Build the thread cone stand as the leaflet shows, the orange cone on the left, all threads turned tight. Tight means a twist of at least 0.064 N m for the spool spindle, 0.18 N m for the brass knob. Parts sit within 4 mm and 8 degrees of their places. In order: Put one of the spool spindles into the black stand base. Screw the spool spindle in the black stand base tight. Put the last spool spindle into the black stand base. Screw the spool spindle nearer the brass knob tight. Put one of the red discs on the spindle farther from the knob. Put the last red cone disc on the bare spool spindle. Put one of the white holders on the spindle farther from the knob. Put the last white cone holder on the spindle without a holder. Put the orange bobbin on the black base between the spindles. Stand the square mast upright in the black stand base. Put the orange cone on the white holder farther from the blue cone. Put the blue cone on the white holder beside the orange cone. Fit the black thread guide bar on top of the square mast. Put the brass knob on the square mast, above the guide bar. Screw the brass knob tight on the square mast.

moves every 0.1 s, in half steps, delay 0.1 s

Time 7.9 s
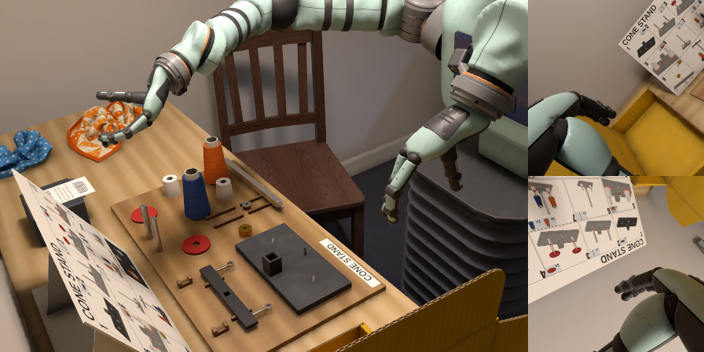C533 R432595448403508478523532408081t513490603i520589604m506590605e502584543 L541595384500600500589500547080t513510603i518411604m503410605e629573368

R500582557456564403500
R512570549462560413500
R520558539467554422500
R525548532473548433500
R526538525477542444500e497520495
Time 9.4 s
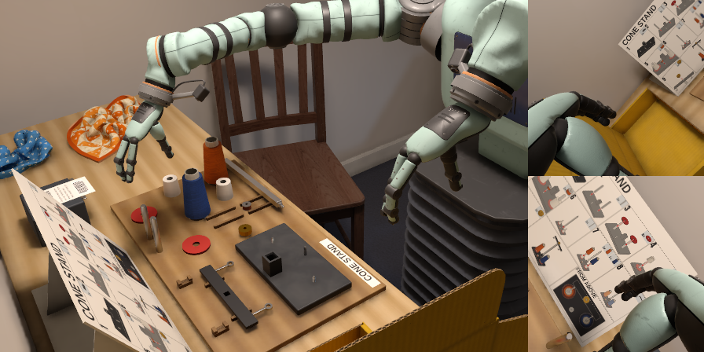C533 R439632471500600500433500426081t513490603i520589604m506590605e502593544 L541595384500600500589500547080t513510603i518411604m503410605e629573368

R504494502
R505492504
hold
hold
hold
R499522498500498500500t500504501i500493501m500496500
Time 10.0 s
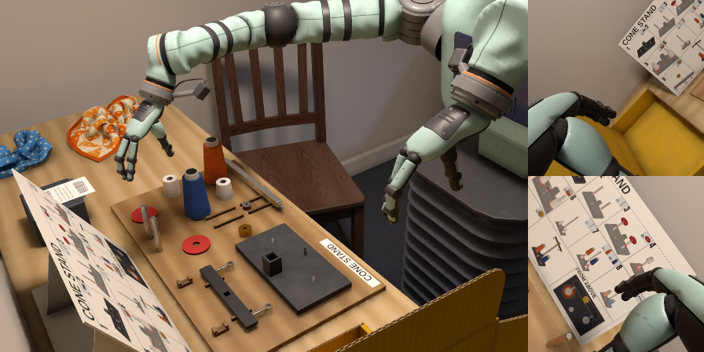C533 R439631471500600500433500426081t513490603i520589604m506590605e502593545 L541595384500600500589500547080t513510603i518411604m503410605e629573368

R494546497500496500500t500509501i500487501m500490500
R491564496498494501500t500511501i500486501m500488500
R490572494498492501500t500513500i500488500m500488500
R491564496501492502500t500511500i500489500m500488500
R495544499t500512500i500489500m500488500
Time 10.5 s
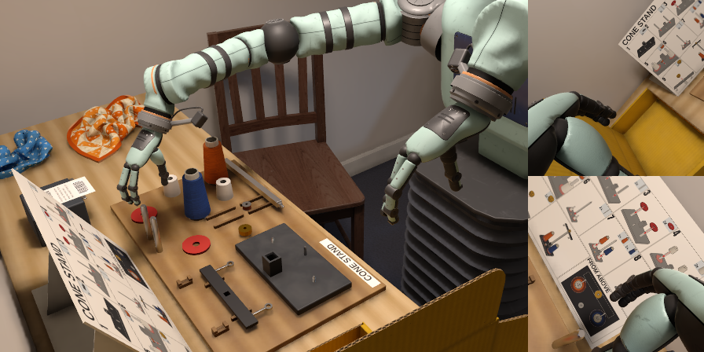C533 R436647470500600500437500422059t513503605i520573606m505576605e502601541 L541595384500600500589500547080t513510603i518411604m503410605e629573368

R500520500498498501500t500513500i500491500m500488500
Rt500505500i500495500m500495500
Rt500504500i500497500m500495500
Rt500503500m500497500
Rt500508499i500495499m500495499
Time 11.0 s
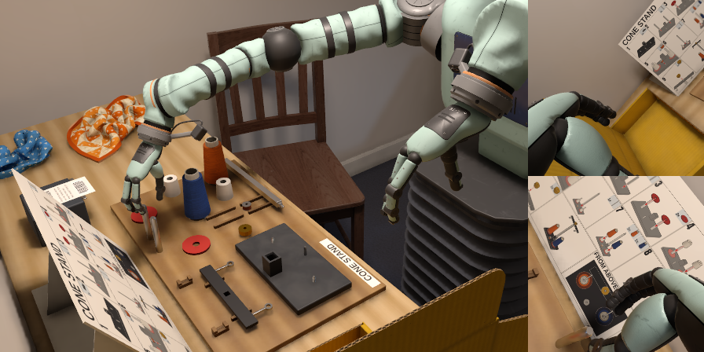C533 R436651469500600500439500421037t513514605i520562606m505564605e503604538 L541595384500600500589500547080t513510603i518411604m503410605e629573368

R504502502t500501500i500497500m500498500
R504524502t500504500i500495500m500495500
R503544505t500503500i500496500
R503546505t500504500i500496500m500495500
R504536502503500501500t500504500m500496500
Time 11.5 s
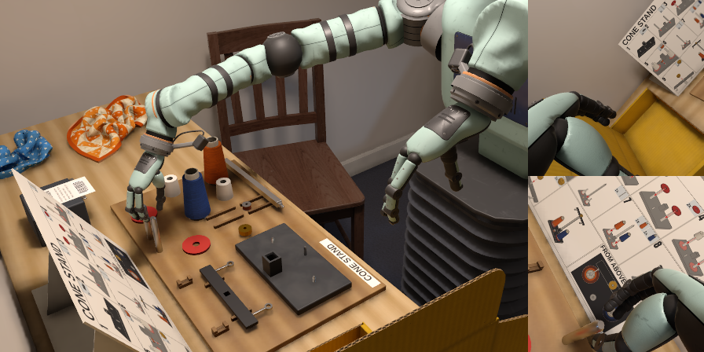C533 R436658470500600500439500421025t513520604i520556605m505558605e504607538 L541595384500600500589500547080t513510603i518411604m503410605e629573368

R504518502t500501500m500499500
R504504502500500500500t500506499i500497499m500497499
Rt500501500i500499500m500499500
Rt500504499i500498499m500497499
Rt500500501i500499500m500498500
Rt500503500i500496500m500496500
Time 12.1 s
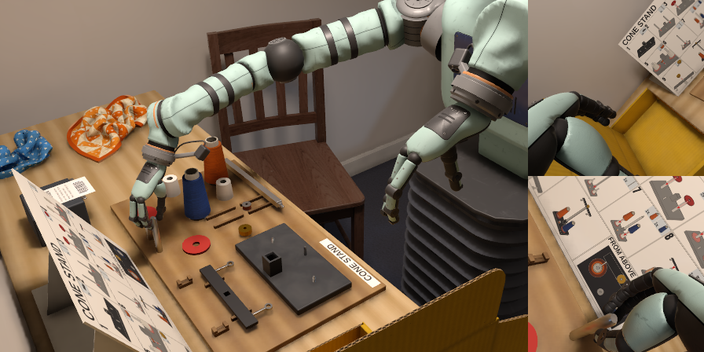C533 R436662470500600500439500421017t513524604i520554605m505554605e504610536 L541595384500600500589500547080t513510603i518411604m503410605e629573368

Rt500503501i500497501m500496501
Rt500505500i500497500m500496500
Rt499504500i500495500m500495500
Rt499505500i500495500m500495500
Rt499500500i501500500m500495500
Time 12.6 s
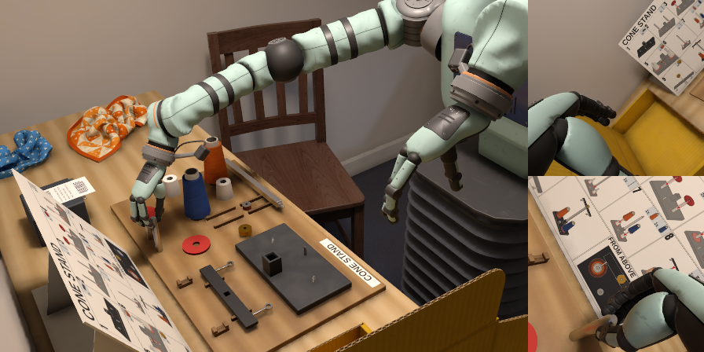C533 R436662470500600500439500421008t513528605i520549606m505548605e504610536 L541595384500600500589500547080t513510603i518411604m503410605e629573368

Rt501504498i500499499m500500499
Rt501509497i499497498m500499498
Rt501510497m500499498
Ri499496499m500497499
Rt501507498
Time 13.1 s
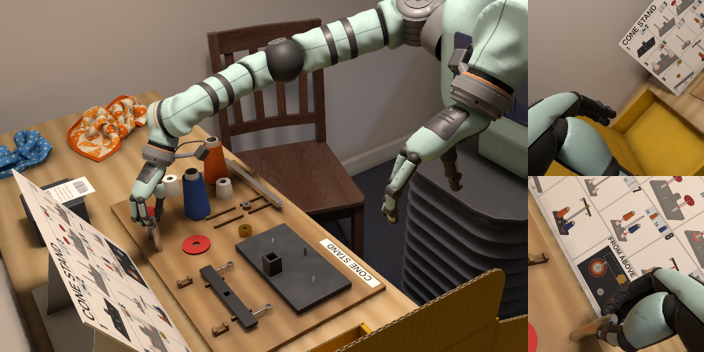C533 R436662470500600500439500421006t513530604i520549605m506548605e504610536 L541595384500600500589500547080t513510603i518411604m503410605e629573368

hold
Rt501507498i499495498m499496498
Rt501508498
R504492502
R504490502
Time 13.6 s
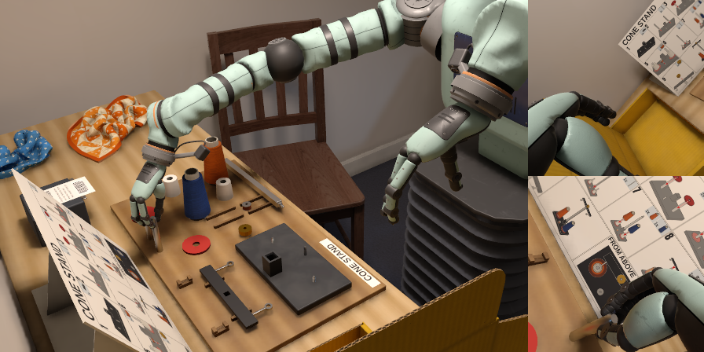C533 R436662470500600500439500421006t513530604i520549605m505547605e504610536 L541595384500600500589500547080t513510603i518411604m503410605e629573368

R503486501t501509497
R503482501
R504476502i499495498
R507470500500498500500i499494498
R517466497500492500500
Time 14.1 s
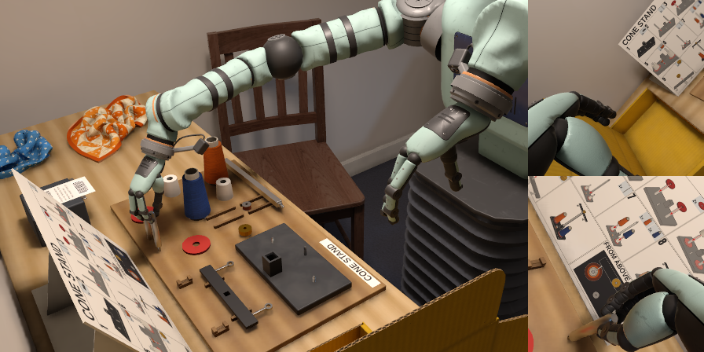C533 R436658469500600500439500421005t513530604i520549605m505547605e504608537 L541595384500600500589500547080t513510603i518411604m503410605e629573368

R532466491500482500500i498494498
R555472480500466500500t501509497m500496498
R575478471500454500500
R589482466499450498500i499493498e500502509
R592482464499448498500
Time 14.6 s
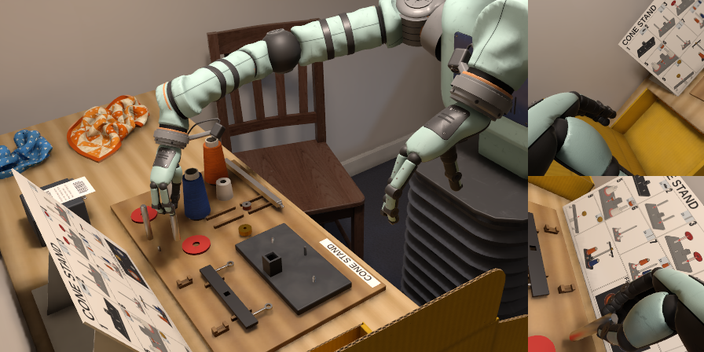C533 R450651464499600501464500407005t513530604i520549605m505547605e503607542 L541595384500600500589500547080t513510603i518411604m503410605e629573368

R594480463499446498500
R594482463499444498500
R594480463499444498500
R594480463500446500500
R594480463500446500500
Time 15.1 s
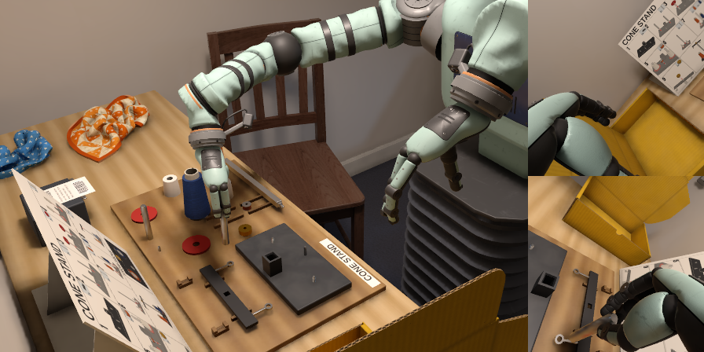C533 R475647454499600500514500401005t513530604i521549605m505547604e504608541 L541595384500600500589500547080t513510603i518411604m503410605e629573368

R594480463499444498500
R596480462499444498500
R596482462499446498500
R593482461501446497500
R586490465502448499500
